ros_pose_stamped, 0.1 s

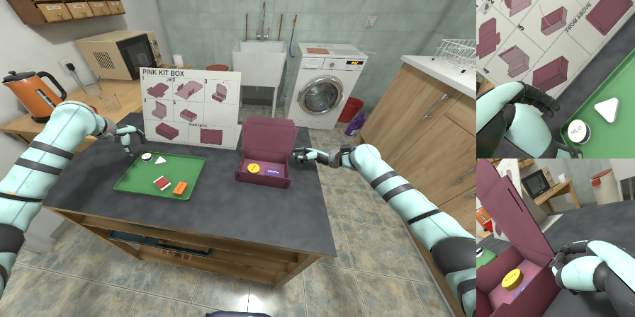R 612 -173 45, -33 88 -34, 94 29 -16, 0, tips 28 66 79, 24 92 102, 4 33 54. L 636 390 82, 0 -1 -100, -98 18 0, 54, tips 13 -6 105, 18 -72 105, 4 -73 105. Base. Head 2 31. Camera 210 4 470, 70 3 -71, 4 -100 -1
right_pose: {position: {x: 0.6119, y: -0.1727, z: 0.0450}, orientation: {x: -0.524, y: -0.631, z: -0.284, w: 0.497}}
right_gripper: {position: 0.0000}
right_thumb: {thumb_x: 0.0275, thumb_y: 0.0659, thumb_z: 0.0795}
right_index: {index_x: 0.0241, index_y: 0.0920, index_z: 0.1018}
right_middle: {middle_x: 0.0044, middle_y: 0.0333, middle_z: 0.0543}
left_pose: {position: {x: 0.6363, y: 0.3896, z: 0.0820}, orientation: {x: 0.642, y: -0.766, z: 0.003, w: 0.004}}
left_gripper: {position: 0.0544}
left_thumb: {thumb_x: 0.0130, thumb_y: -0.0056, thumb_z: 0.1045}
left_index: {index_x: 0.0178, index_y: -0.0724, index_z: 0.1054}
left_middle: {middle_x: 0.0039, middle_y: -0.0728, middle_z: 0.1055}
base: {forward: 0.0000, left: 0.0000, turn_left: 0.000}
head: {pan: 0.041, tilt: 0.548}

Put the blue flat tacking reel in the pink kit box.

right_pose: {position: {x: 0.6120, y: -0.1726, z: 0.0449}, orientation: {x: -0.523, y: -0.631, z: -0.285, w: 0.497}}
right_thumb: {thumb_x: 0.0276, thumb_y: 0.0650, thumb_z: 0.0798}
right_index: {index_x: 0.0241, index_y: 0.0922, index_z: 0.1016}
right_middle: {middle_x: 0.0042, middle_y: 0.0333, middle_z: 0.0548}
left_pose: {position: {x: 0.6358, y: 0.3956, z: 0.0767}, orientation: {x: 0.643, y: -0.766, z: 0.000, w: 0.001}}
left_gripper: {position: 0.0545}
left_thumb: {thumb_x: 0.0131, thumb_y: -0.0051, thumb_z: 0.1045}
left_index: {index_x: 0.0178, index_y: -0.0721, index_z: 0.1053}
left_middle: {middle_x: 0.0039, middle_y: -0.0727, middle_z: 0.1055}
base: {forward: 0.0000, left: -0.0001, turn_left: 0.000}
